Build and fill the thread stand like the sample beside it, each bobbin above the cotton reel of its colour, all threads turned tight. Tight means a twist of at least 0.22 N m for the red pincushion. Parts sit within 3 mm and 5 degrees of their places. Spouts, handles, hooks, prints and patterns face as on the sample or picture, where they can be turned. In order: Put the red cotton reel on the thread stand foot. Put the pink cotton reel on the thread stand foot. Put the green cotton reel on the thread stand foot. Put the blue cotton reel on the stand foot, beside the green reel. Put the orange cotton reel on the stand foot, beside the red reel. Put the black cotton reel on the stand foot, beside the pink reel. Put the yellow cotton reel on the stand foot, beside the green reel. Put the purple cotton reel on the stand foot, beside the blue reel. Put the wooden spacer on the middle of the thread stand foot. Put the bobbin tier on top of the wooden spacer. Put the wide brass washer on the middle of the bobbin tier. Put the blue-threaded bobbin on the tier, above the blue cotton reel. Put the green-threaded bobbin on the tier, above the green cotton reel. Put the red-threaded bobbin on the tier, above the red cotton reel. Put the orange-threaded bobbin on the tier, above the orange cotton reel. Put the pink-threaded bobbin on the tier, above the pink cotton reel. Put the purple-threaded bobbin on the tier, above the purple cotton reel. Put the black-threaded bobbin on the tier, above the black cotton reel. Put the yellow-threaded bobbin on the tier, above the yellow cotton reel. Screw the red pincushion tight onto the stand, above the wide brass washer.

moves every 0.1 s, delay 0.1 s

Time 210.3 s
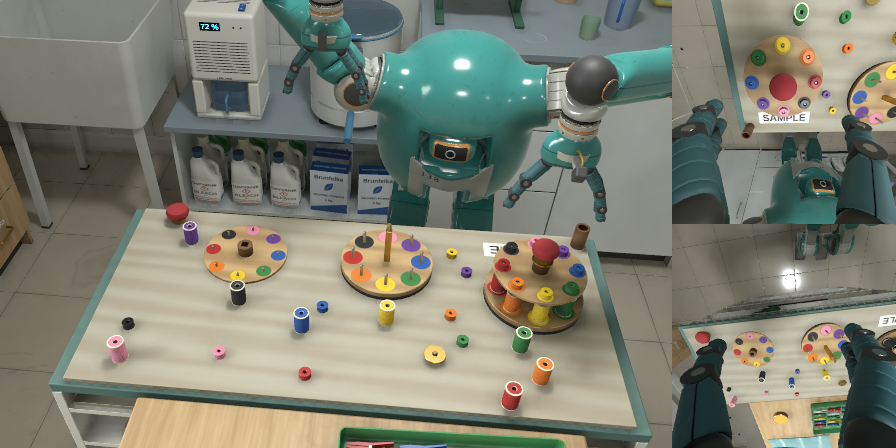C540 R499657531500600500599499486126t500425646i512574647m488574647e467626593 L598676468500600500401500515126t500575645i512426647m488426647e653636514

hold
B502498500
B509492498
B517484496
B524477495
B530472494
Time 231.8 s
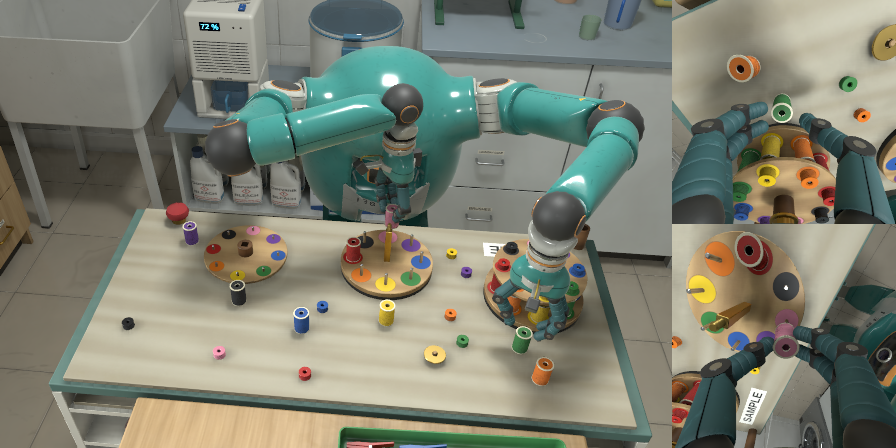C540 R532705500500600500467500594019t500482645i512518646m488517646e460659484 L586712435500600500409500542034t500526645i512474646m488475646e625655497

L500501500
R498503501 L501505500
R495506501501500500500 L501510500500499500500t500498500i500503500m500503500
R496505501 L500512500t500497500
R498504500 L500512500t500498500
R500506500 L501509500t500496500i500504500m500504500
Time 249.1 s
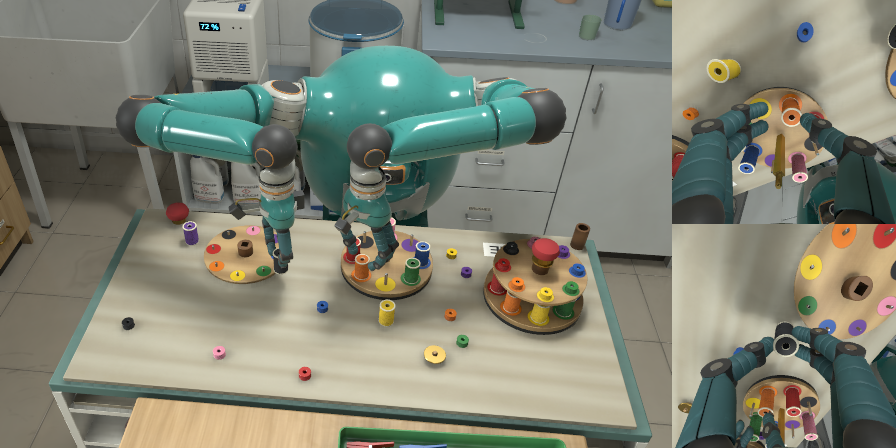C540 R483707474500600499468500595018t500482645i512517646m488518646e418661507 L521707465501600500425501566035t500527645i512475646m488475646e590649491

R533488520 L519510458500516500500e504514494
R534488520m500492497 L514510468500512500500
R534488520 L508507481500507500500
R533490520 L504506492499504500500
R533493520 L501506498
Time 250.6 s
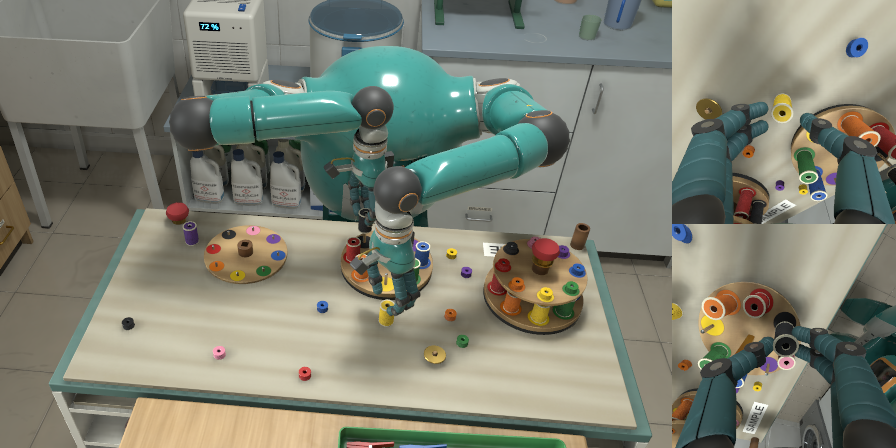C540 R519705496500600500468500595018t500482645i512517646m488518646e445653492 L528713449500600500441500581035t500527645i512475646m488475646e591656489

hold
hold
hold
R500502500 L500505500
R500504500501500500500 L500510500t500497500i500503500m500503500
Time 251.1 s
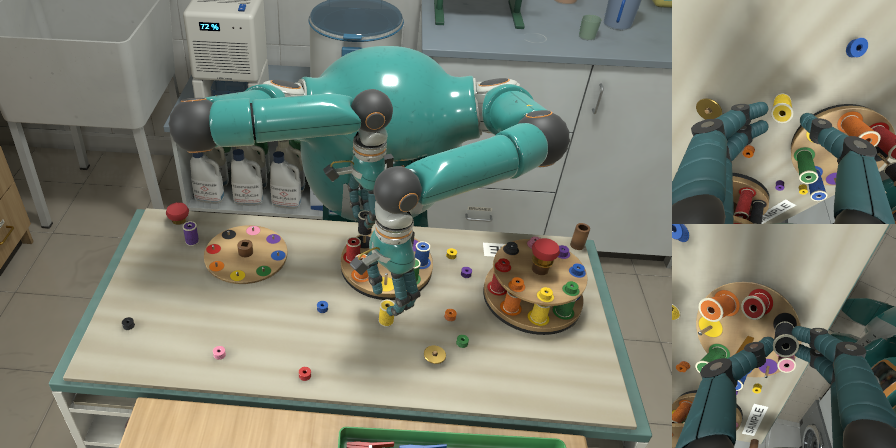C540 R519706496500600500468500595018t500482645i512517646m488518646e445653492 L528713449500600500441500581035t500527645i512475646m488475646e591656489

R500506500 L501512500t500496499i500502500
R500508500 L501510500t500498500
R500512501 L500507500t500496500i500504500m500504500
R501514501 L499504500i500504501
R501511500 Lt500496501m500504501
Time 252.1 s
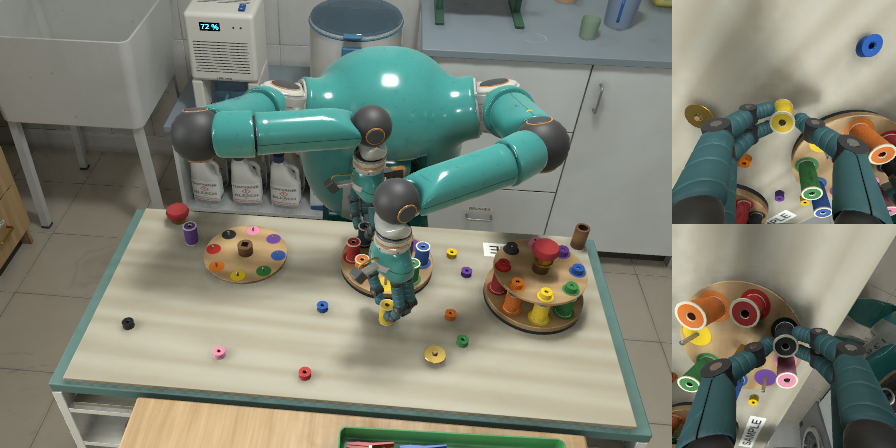C540 R519713496500600501468499595018t500482645i512517646m488518646e445657490 L528718449500600500441500581017t500518644i512483646m488483646e592658488

R500500500i500491497
Li500512496m500512496
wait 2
R500501500500499500500t500510496i500493497m500492497
Rt500504499i500497499m500497499 Lt500487495i500511496m500511496
R500501500500499500500t500499500i500501500m500501500 Lt500488496i500510497m500510497
Rt500498500i500502500m500502500 Li500509497
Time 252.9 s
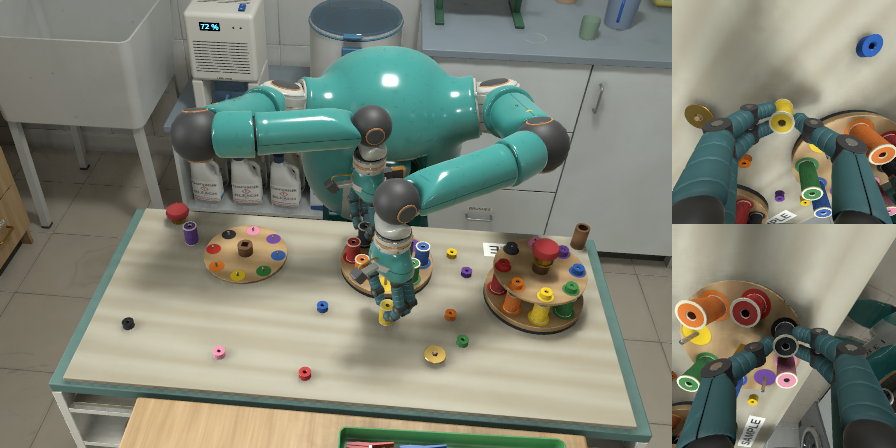C540 R519713496500600501467499594019t500482645i512517646m488518646e445657490 L528718449500600500441500581017t500517645i512483646m488483646e592658488

R500500500t500497500i500503500m500503500 L500496501t500489496m500509497
R500497500t500496500i500504500m500504500 L501492503500501500500
R500490500t500494500i500506500m500505500 L501486509500503500500t500490496i500508497m500508497
R499485500 L501482516500505500500
R494488500500502500500 L501479524500508500500t500491497m500508498
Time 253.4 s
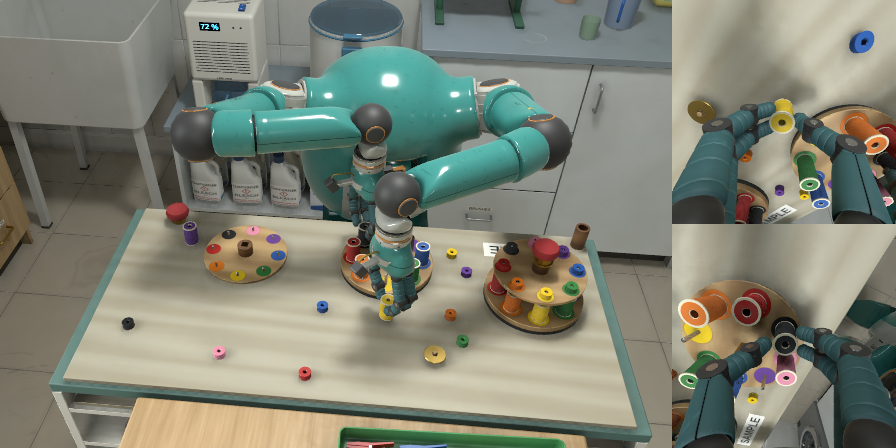C540 R519710496500600501466499594030t500476645i512523646m488524646e445655491 L529714452500600500444500583017t500518645i512483646m488483646e594655489

R487493501500503500500 L501479529500510500500i500507498m500507498
R473496501500504500500 L500483528501510500500
R460496502500505500500 L501487524501508500500
R451498502500506500500 L501493518500506500500t500492497
R446500502500507500500 L500497511500504500500
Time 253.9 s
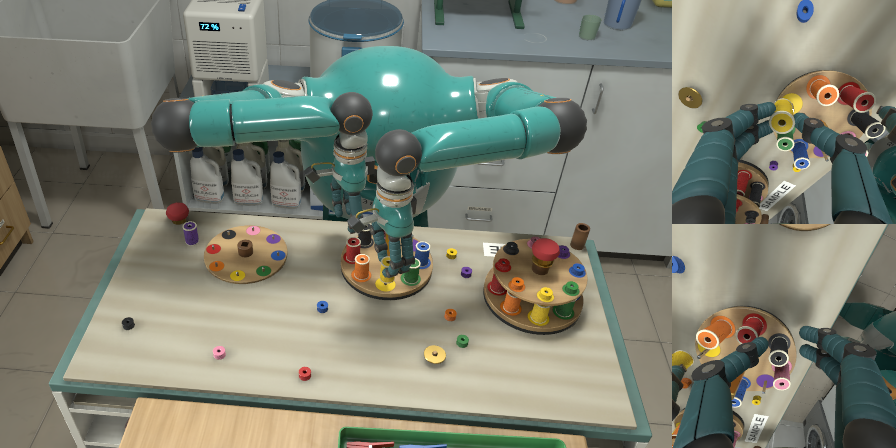C540 R505707497500600501473500596034t500474645i512525646m488525646e428656500 L529704465500600500458500591018t500518645i512483646m488483646e599650492

R444502503500507501500e451505546 L499502505
R443502503500507501500 L500506501
R444501502500507501500 L500506500
R444501502500507501500 L500504500m500506498
R443501502500506501500
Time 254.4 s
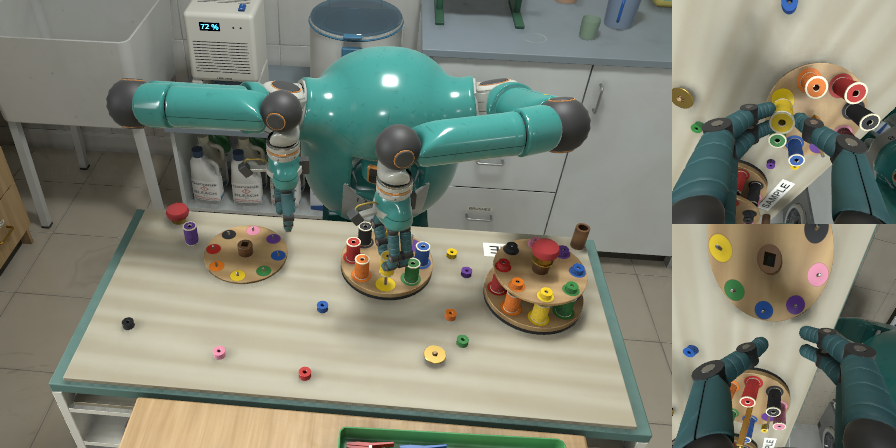C540 R474708498500600500487500599034t500474645i512525646m488525646e404661528 L529706467500600500460500592018t500518645i512483646m488483646e599651491

R443501503500506501500
R444501503500507501500
R445502502500507501500
R450503502500507500500
R457504502500505500500e498504532
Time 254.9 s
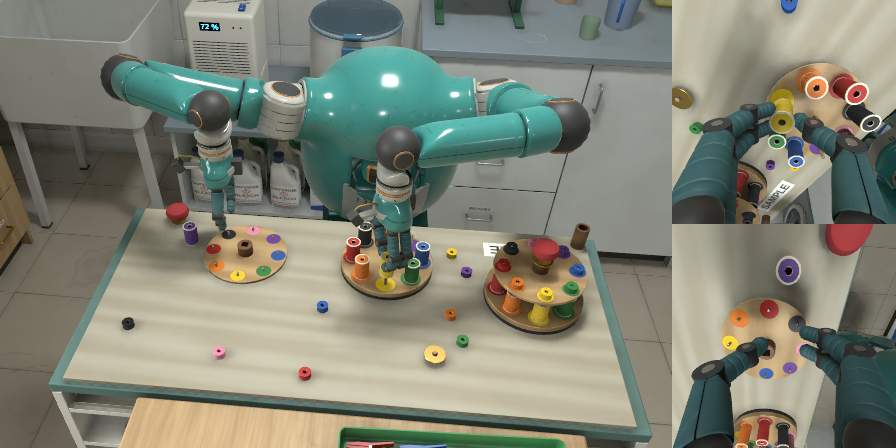C540 R444709499500600500499500600034t500474645i512525646m488525646e397663557 L529706467500600500460500592018t500518645i512483646m488483646e599651491

R470503501500503501500e498505520
R483503500500502501500
R493506500
R499507500
hold
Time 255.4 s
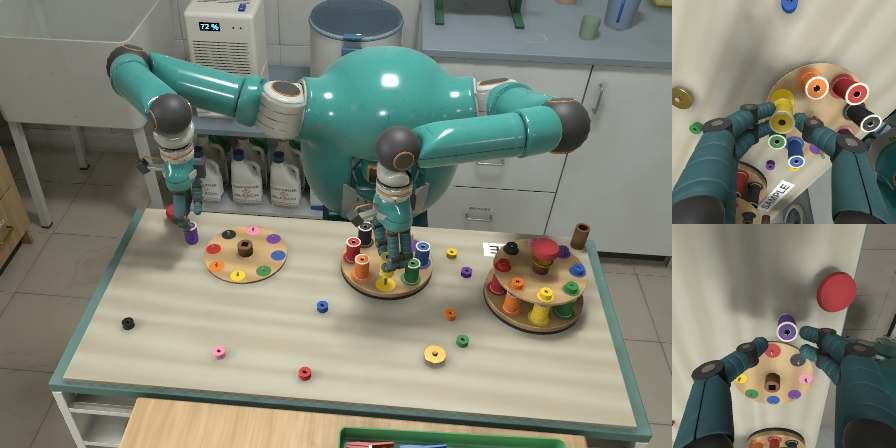C540 R432711499500600500504500600034t500474645i512525646m488525646e396664563 L529706467500600500460500592018t500518645i512483646m488483646e599651491

R500501500
hold
hold
R498502502 L500501500
R497503503 L500503499
R498505502 L500506499
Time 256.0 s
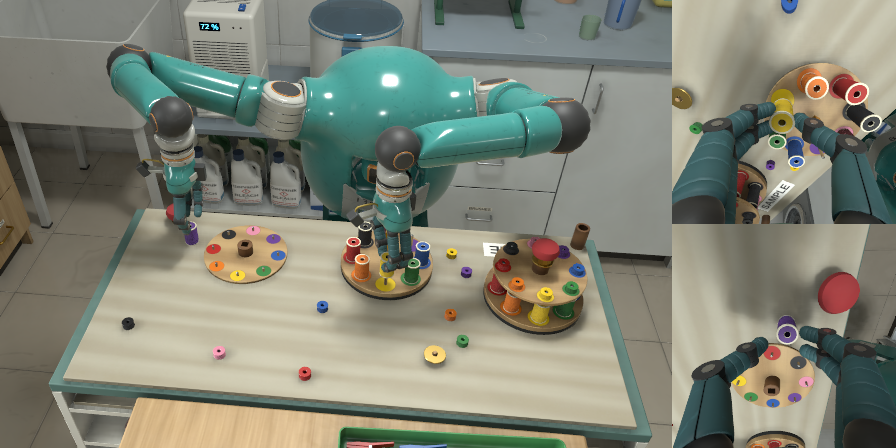C540 R431712500500600500504500600034t500474645i512525646m488525646e396664565 L529707467500600500460500592018t500518645i512483646m488483646e599651491

R499508500t500503500i500498500m500497500 L500509500
R500510500t500504499m500498500 L500512500e500502499
R500510500t500502500 L500514500
R500507500t500504501i500496501m500496501 L500511501
R500504500t500503501 L500507500
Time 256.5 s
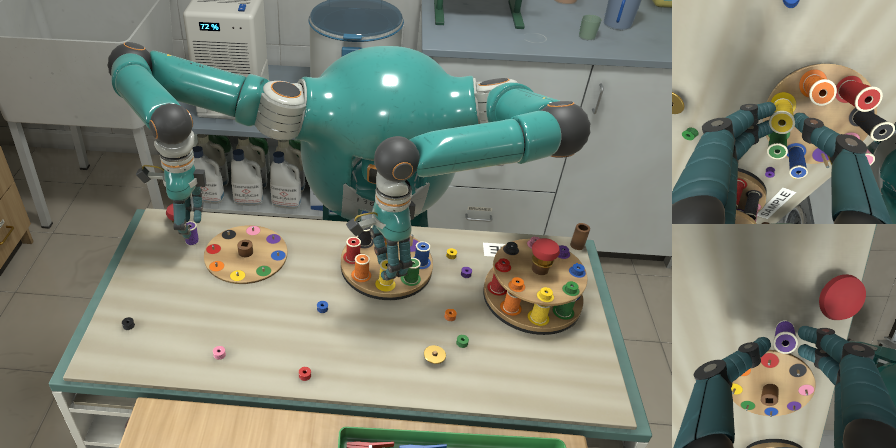C540 R431717500500600500504500600029t500477645i512523646m488523646e396664565 L529713467500600500460500592018t500518645i512483646m488483646e600653490

R500502500t500504500i500496500m500496500 L500503500
L500502500
Rt500508497i500494498m500494498 L500501500
Rt500513495i500490497m500490497
Rt500516494i500487496m500487496
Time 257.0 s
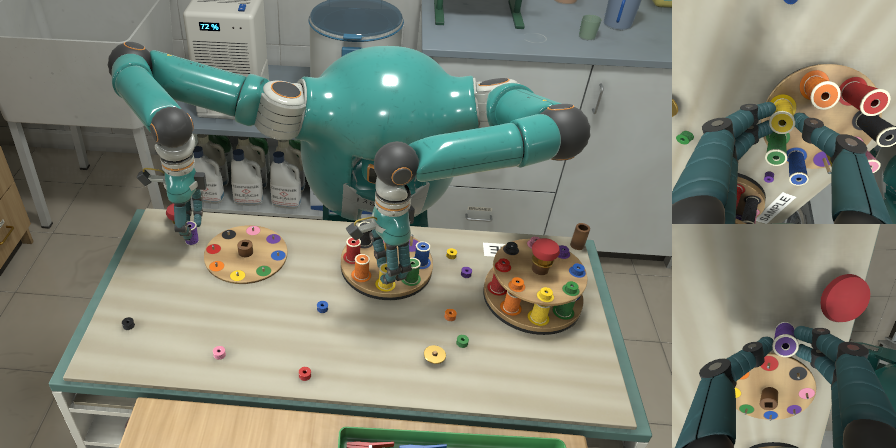C540 R431718500500600500504500600019t500482645i512518646m488518646e396664565 L529714467500600500460500592018t500518645i512483646m488483646e600653490

Ri500488496
R500499500 Lt500494498i500505498m500505499
R504496500t500513495i500490496m500490496 Lt500498499i500502499m500502499
R510493499499501500500t500512496i500491497m500490497 L500501500500499500500t500501500i500499500m500499500
R521490498500502500500t500511496m500491497 Lt500502500i500498500m500498500
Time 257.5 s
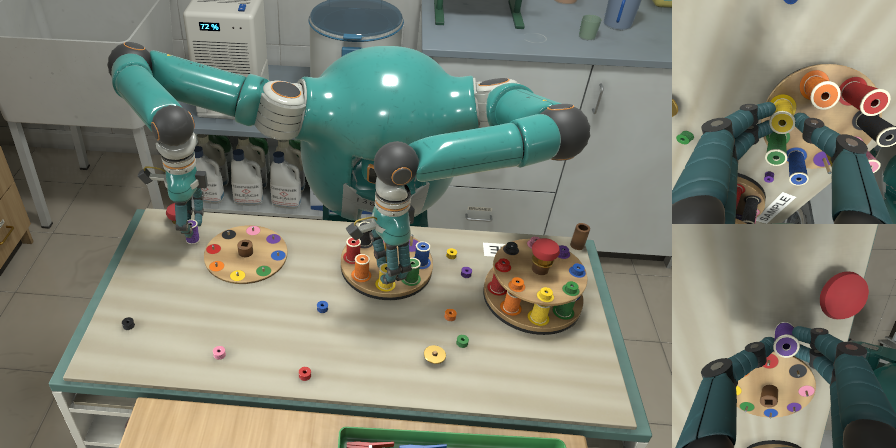C540 R433716500500600500504500600017t500483645i512517646m488517646e396664565 L529714467500600500459500591019t500519645i512482646m488482646e600653490

R532487498500503500500 Lt500503500i500497500m500496500
R542486497500503500500t500510496i500492497 L500499500t500504500i500495500m500496500
R548486497500503500500m500492497 L500497500t500506500i500493500m500494500
R551487497500504500500 L500490499i500495500
R552488496500504499500i500492498 L501484500
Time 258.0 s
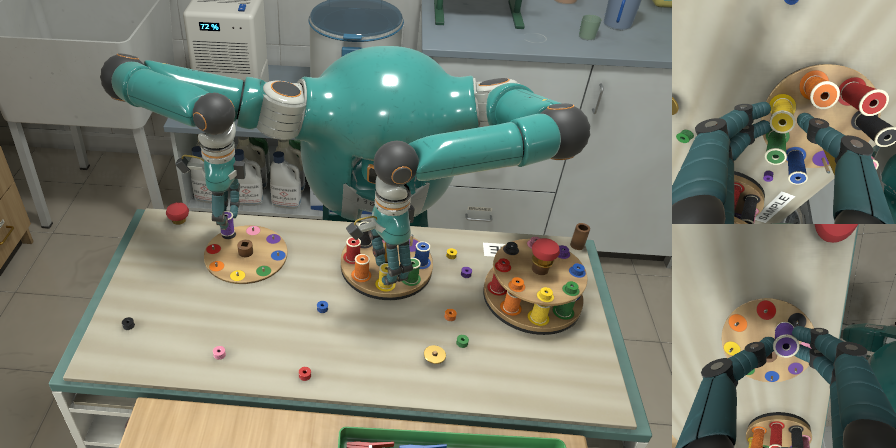C540 R456708499499600500511501599017t500483645i512517646m488517646e398662544 L529712467500600500459500591032t500525645i512476646m488476646e599653491

R552489496500504499500e519492445 L505485502500499500500
R553490497500504499500e525489446 L511489504
R553491497500504500500 L523489507500496500500
R553492497500504500500 L535488510500493500500
R553491496500504499500t500509497 L544488514500491500500e542491516
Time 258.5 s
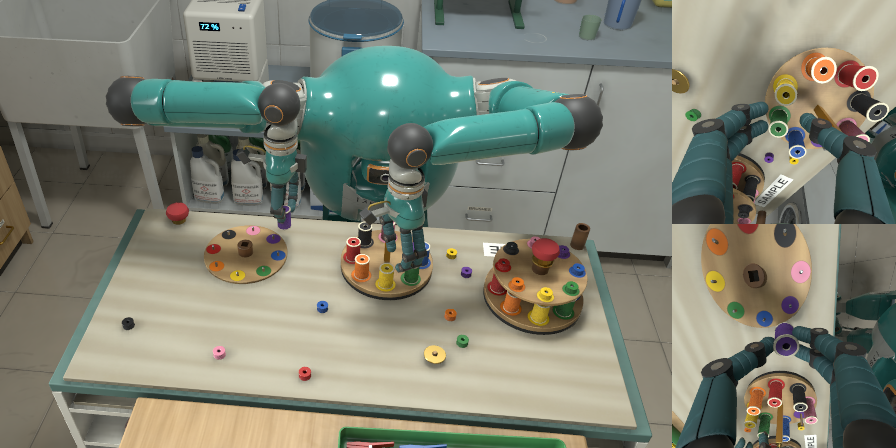C540 R485703497499600500518501598017t500483645i512517646m488517646e414657514 L538705470500600499454500589034t500526645i512475646m488475646e609649494

R553491496500504499500 L549490516500491500500e545492520
R552491497500504499500i500493497m500493498 L551492516500490499500e547496523
R553492497500504499500e549485471 L552494517501489499500e547499526
R553493497500504499500t500509497 L552495517501489500500e545501529
R553494497500504500500 L552495516500490500500e544503532
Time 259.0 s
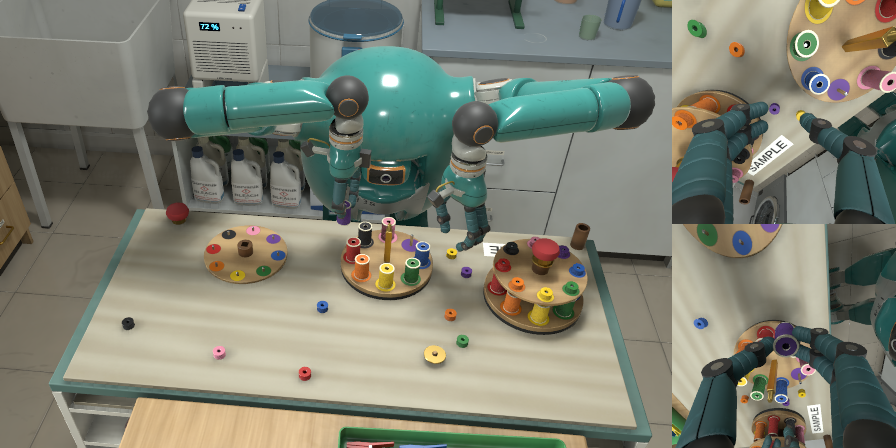C540 R514698496500600500525500597017t500483645i512517646m488517646e440650496 L566701480500600499437500578034t500526645i512475646m488475646e635647508

R552497497500504500500 L552495516500490500500e542506535
R550502497500504499500 L552496516501490500500e539509537
R542508497500503499500 L551498516501490499500e536510539
R534512498499502499500 L551500516500489499500
R522512499499502499500 L551503516500489500500
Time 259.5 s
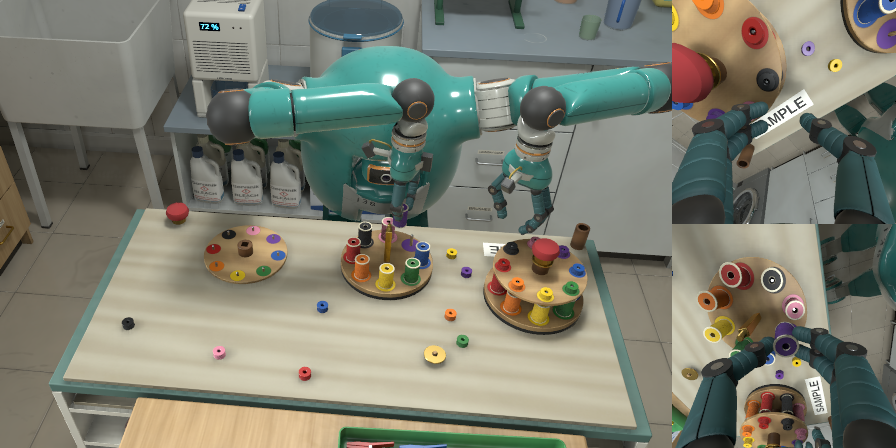C540 R539701494500600500531500595017t500483645i512517646m488517646e465648489 L594699489500600499423500564034t500526645i512475646m488475646e656652530

R511510499 L551507516501490500500
R504508499 L551510516501490499500
R501508500 L549513516500490499500
R500506501 L544514514500491499500
R499504500 L537513512500493500500
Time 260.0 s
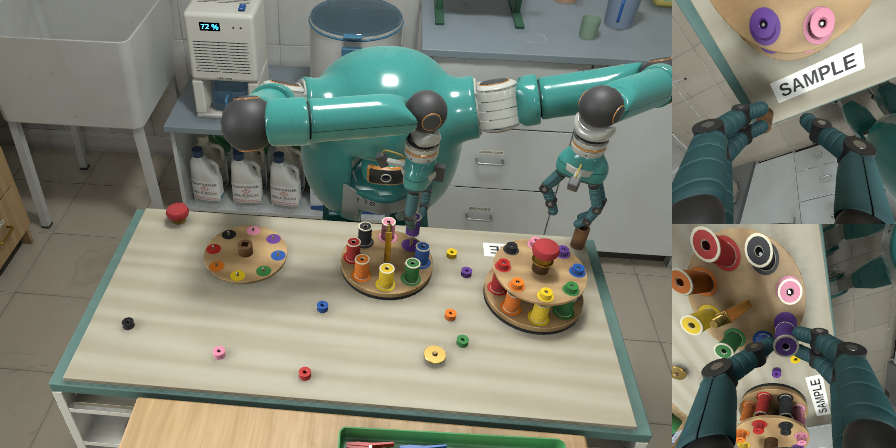C540 R542705494500600500532500595017t500483645i512517646m488517646e468649487 L621705499500600500413500549034t500526645i512475646m488475646e668662554

L526510508500495500500
L514507504500497499500
R500500500 L506506501
L501507500
hold
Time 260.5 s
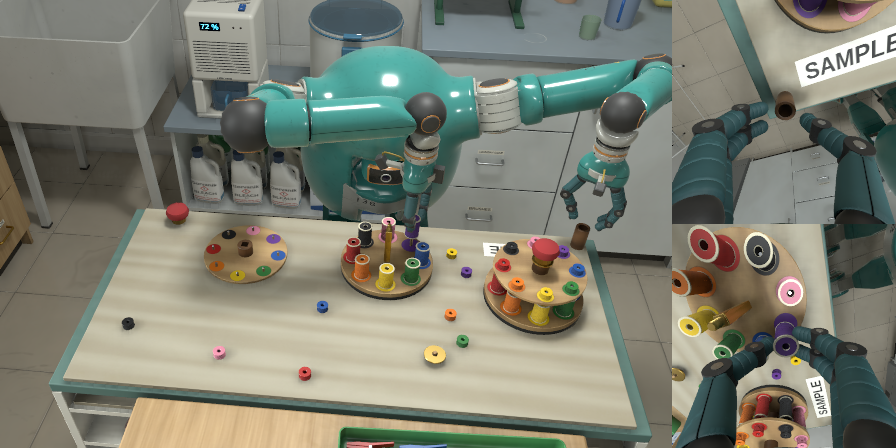C540 R542706494500600500532500595017t500483645i512517646m488517646e467650487 L629710501500600500410500544034t500526645i512475646m488475646e669665562

hold
L500500500
hold
L500501500
R501502500 L498505500
R501504500501500500500 L497510501t500497500i500503500m500503500
R501506500 L498513501t500496499
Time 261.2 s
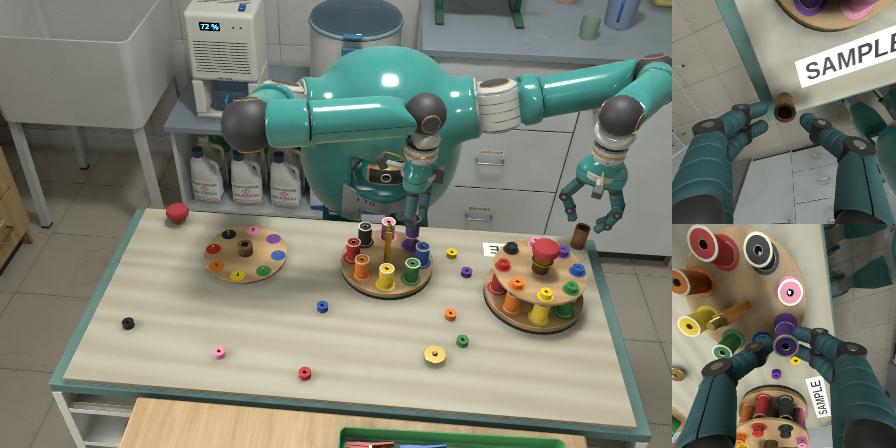C540 R542706494500600500532500595017t500483645i512517646m488517646e468650487 L628711501500600500410500544034t500526645i512475646m488475646e669665562

R500508500 L500512501t500498500
R500512501 L500508500t500496500i500504500m500504500
R500514500 L500504500i500504500m500504500
R500511500 Lt500496500i500504500m500504500
R500507500 Lt500496500i500504500m500504500
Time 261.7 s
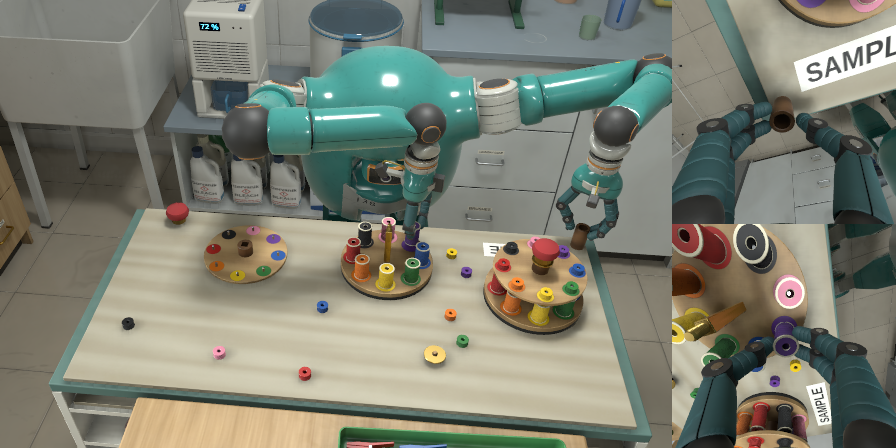C540 R542712494500600501532499595017t500483645i512517646m488517646e468653486 L628716501500600500410500544024t500521645i512480646m488480646e669665563

L500500500t500497499i500503499m500503499
R500501500 Lt500488496i500509497m500509497
Lt500481491i500515494m500515494
Lt500482492i500514495m500513495
Rt500507498i500495499m500495499 Lt500483493i500514495m500514495
